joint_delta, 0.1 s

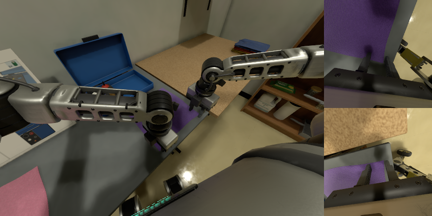R joints 94 73 -112 123 -100 73 -58, 346 -295 793, 2 1 -100, -94 -33 -2, 39. L joints 84 -3 -101 105 80 -82 39, 272 -88 793, 3 1 -100, -94 -33 -3, 39. Torso joints 330. Base. Head -23 50. Camera 110 -30 1199, 59 -25 -76, -39 -92 0

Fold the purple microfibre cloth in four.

R496488500487503495497491 L506505490493506514488490 B500500500
